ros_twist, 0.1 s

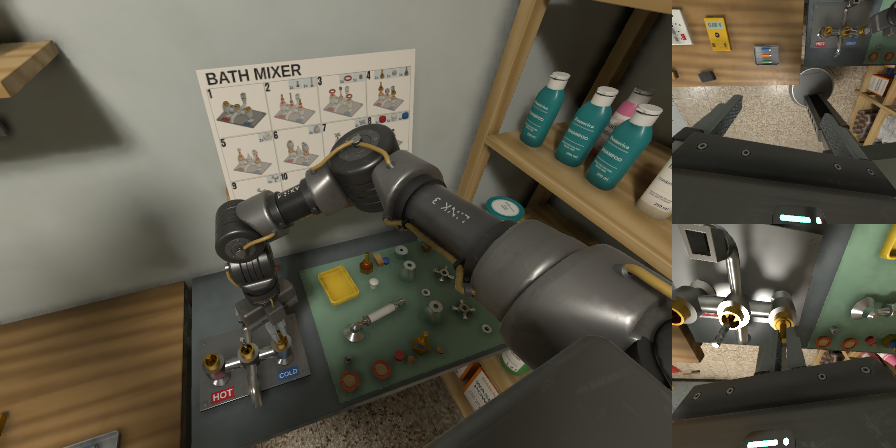R 478 -79 125, -19 -4 -98, 20 -98 0, 9. L 400 271 531, 0 0 -100, -39 -92 0, 110. Base. Head -27 43. Camera 124 -38 766, 65 -33 -69, -46 -89 0

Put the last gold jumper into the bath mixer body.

right_twist: {linear: {x: 0.000, y: 0.000, z: -0.023}, angular: {x: 0.00, y: 0.00, z: 0.00}}
right_gripper: {position: 0.000}
left_twist: {linear: {x: 0.000, y: 0.000, z: 0.000}, angular: {x: 0.00, y: 0.00, z: 0.00}}
left_gripper: {position: 0.110}
cmd_vel: {linear: {x: 0.000, y: 0.000}, angular: {z: 0.00}}
head: {pan: 0.00, tilt: 0.00}
